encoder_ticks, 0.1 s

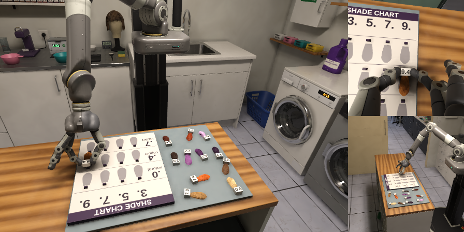R joints 51 59 17 98 2 5 40, 599 -352 71, 40 -5 -91, 0 -100 6, 22, tips 0 -25 176, 30 102 173, 0 21 178, -30 102 173. Torso joints 967. Base. Camera 1218 -208 617, -81 24 -53, 26 97 4
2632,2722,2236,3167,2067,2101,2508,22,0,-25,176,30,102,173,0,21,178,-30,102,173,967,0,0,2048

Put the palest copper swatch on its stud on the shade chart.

2635,2730,2238,3161,2062,2102,2502,6,0,-21,175,30,102,173,0,13,176,-30,102,173,967,0,0,2048
